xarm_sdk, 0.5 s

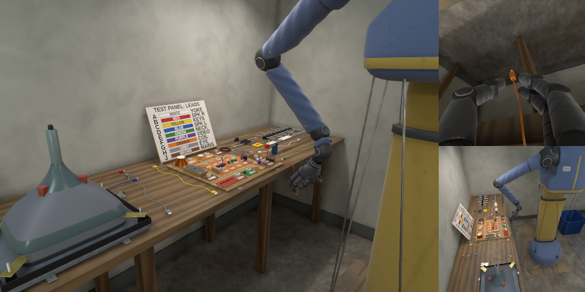R -186 -581 609, -7 -49 -87, 96 -28 8, 25, tips 0 -25 177, 15 23 178, -15 23 178. Base. Camera 960 195 1232, -59 -75 -29, -78 62 0
arm.set_servo_cartesian([-186.1, -581.1, 608.6, 174.7, 29.0, 70.9])
arm.set_gripper_position(140)
arm.move_thumb(0.0, -24.5, 176.6)
arm.move_index(15.2, 22.9, 178.1)
arm.move_middle(-15.2, 23.4, 177.9)
base.move(0.0, 0.0, 0.0)

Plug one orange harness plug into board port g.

arm.set_servo_cartesian([-185.9, -589.9, 593.9, 174.8, 28.9, 70.9])
arm.set_gripper_position(127)
arm.move_thumb(0.0, -23.4, 176.4)
arm.move_index(15.2, 22.5, 178.4)
arm.move_middle(-15.2, 21.6, 178.2)
